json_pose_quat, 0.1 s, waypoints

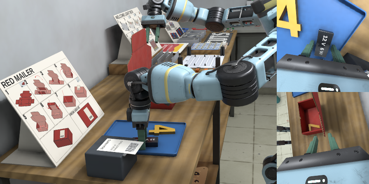R 651 -189 226, -2 58 -82, 100 2 -1, 34. L 518 445 16, 0 0 -100, -21 98 0, 57. Base. Camera 180 1463 541, 30 -90 -31, -95 -30 -6
{"right": {"position": [0.651, -0.189, 0.226], "rotation": [0.220, -0.669, -0.679, -0.210], "gripper": 0.034}, "left": {"position": [0.518, 0.445, 0.016], "rotation": [0.000, -0.103, 0.995, 0.000], "gripper": 0.057}, "base": [0.000, 0.000, 0.000]}

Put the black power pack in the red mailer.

{"right": {"rotation": [0.218, -0.668, -0.681, -0.207]}, "left": {"position": [0.518, 0.445, 0.014], "rotation": [0.000, -0.098, 0.995, -0.001], "gripper": 0.022}}
